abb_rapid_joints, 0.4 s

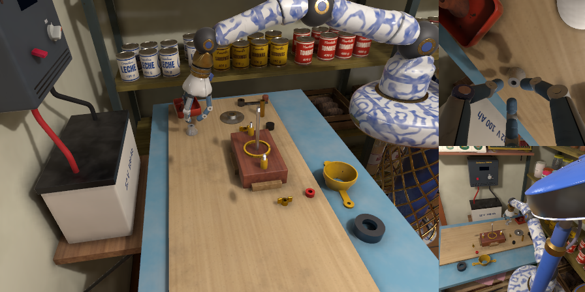R joints 11 66 22 43 -23 59 -114, 763 -40 77, 26 -1 -97, -47 87 -13, 31, tips 0 -23 146, 21 12 146, -20 11 146. Torso joints 554. Base. Camera 771 828 593, -9 -80 -60, -99 14 -5
MoveAbsJ [11.3,66.2,22.1,43.0,-22.7,58.7,-114.2], vmax, fine, tool0;
g_MoveTo 30.7;
Set_thumb [0.0,-23.3,146.1];
Set_index [20.7,11.5,146.5];
Set_middle [-20.0,11.4,146.1];
Set_torso [554.4];
Set_base [0.0,0.0,0.0];

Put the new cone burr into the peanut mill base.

MoveAbsJ [11.5,66.4,22.3,43.4,-22.7,58.0,-114.8], vmax, fine, tool0;
g_MoveTo 30.3;
Set_thumb [0.0,-22.9,146.1];
Set_index [20.9,11.5,146.4];
Set_middle [-19.6,11.4,146.1];
Set_base [-0.1,0.0,0.0];
